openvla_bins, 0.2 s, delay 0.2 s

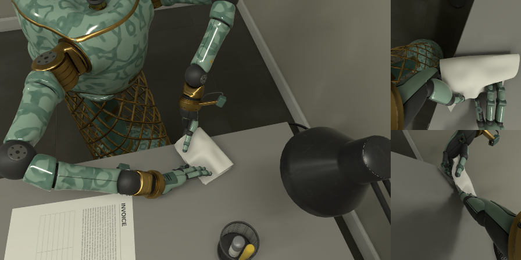R -42 163 820, 14 60 79, 87 -46 19, 27, tips 46 87 63, 23 123 78, 3 130 82. L -26 51 844, -20 96 -20, 6 -19 -98, 0, tips 11 -29 105, 18 -41 105, 3 -40 106. Camera 1505, 0 -55 -84

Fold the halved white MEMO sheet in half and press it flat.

128 128 128 128 128 128 37 128 128 128 128 127 130 128 126 133 122 111 137 127 127 129 69 128 129 128 127 126 128 129 127 129
